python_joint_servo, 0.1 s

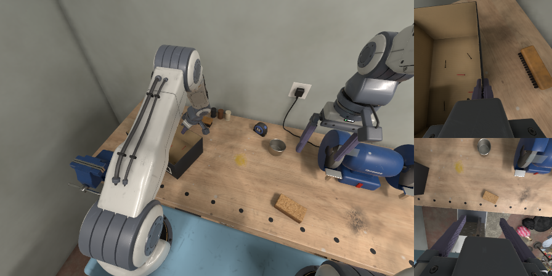R joints -4 1 121 0 59 4, 587 -164 391, 0 0 -100, 0 -100 0, 80. L joints 3 60 91 -59 30 120, 792 318 104, 16 44 -88, 94 -33 0, 3. Torso joints 907. Camera 235 23 765, 63 20 -75, 30 -95 0
right.servo_j([-0.068, 0.012, 2.104, -0.001, 1.026, 0.070])
right.gripper.move(0.080)
left.servo_j([0.053, 1.056, 1.587, -1.024, 0.532, 2.095])
left.gripper.move(0.003)
torso.move(0.907)

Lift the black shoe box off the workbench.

left.servo_j([0.050, 0.987, 1.617, -0.978, 0.558, 2.034])
left.gripper.move(0.001)
